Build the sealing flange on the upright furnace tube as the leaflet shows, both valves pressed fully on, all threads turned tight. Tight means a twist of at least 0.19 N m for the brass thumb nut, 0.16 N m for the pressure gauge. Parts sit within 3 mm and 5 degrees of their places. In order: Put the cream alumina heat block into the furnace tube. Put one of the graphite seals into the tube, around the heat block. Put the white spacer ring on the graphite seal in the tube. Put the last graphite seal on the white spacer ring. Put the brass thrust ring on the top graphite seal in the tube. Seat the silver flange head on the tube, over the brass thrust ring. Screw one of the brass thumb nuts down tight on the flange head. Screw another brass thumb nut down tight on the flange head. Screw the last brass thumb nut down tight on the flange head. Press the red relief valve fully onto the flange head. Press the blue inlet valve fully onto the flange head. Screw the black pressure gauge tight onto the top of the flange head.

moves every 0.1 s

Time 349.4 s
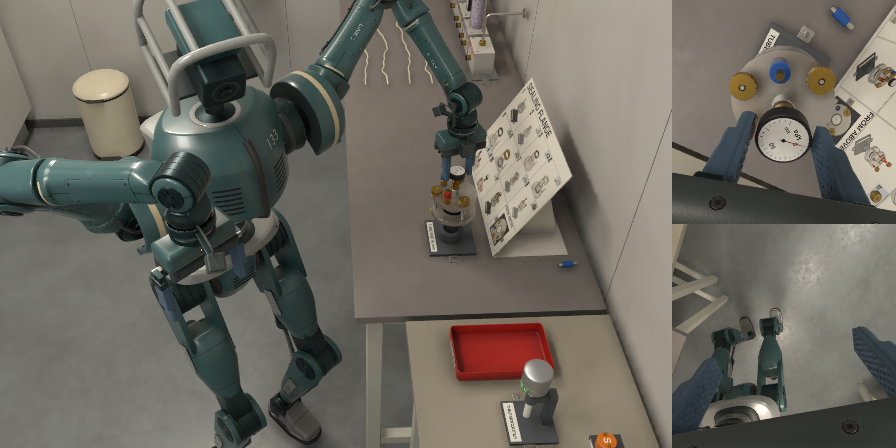C544 R449704424500600500427500432110e379666446 L567783584500600500593500538044e524677619

L500500500500487500460e500499499
L501500500500498500460
L501500500500500500490
L500500500500500500490
L500500500500500500490
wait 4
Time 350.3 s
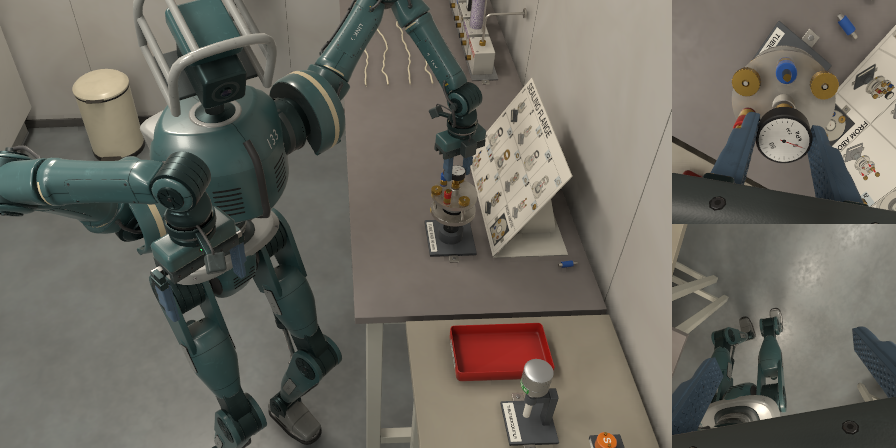C544 R449704424500600500427500432110e379666446 L567783584500600500590500543041e524677619

L501500500500523500500
L501500500500545500500
L500500500500556500500
L500499500500556500500
L500499500500557500500
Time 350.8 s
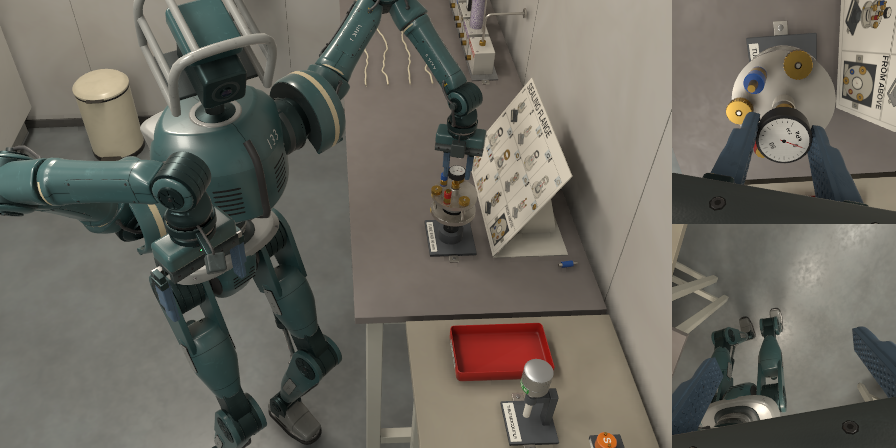C544 R449704424500600500427500432110e379666446 L567783584500600500593500463041e523682624

L500499500501556500500
L500499500501556500500
L500499500500556500500
L500499500500555500500
L500499500501556499500
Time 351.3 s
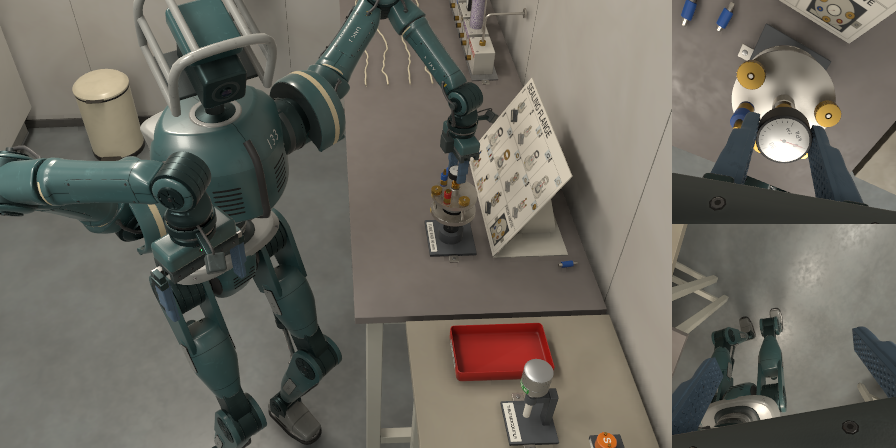C544 R449704424500600500427500432110e379666446 L567783584499600500518500402041e522687629

L500499500501557499500
L500499500500557499500e498510507
L500499500500556500500
L500499500501556499500
L500499500500557499500
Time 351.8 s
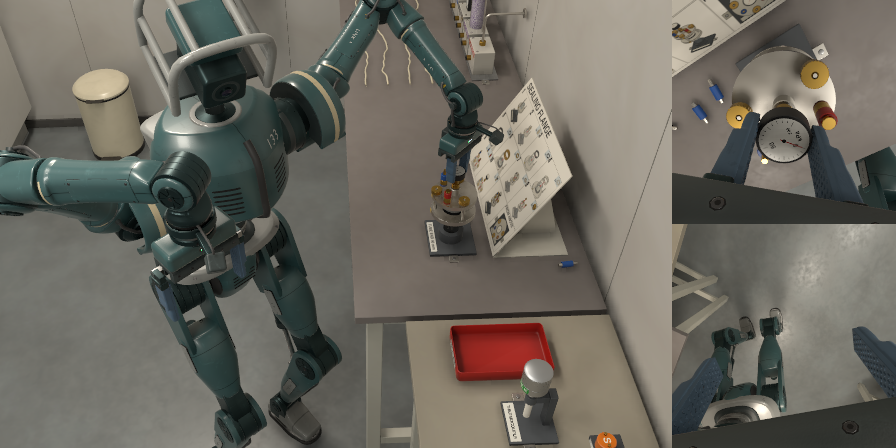C544 R449704424500600500427500432110e379666446 L567783584499600500426499433041e522692632

L500499500501556499500
L500499500501556499500
L501499500500556499500
L501499501500556499500
L501499501500556499500
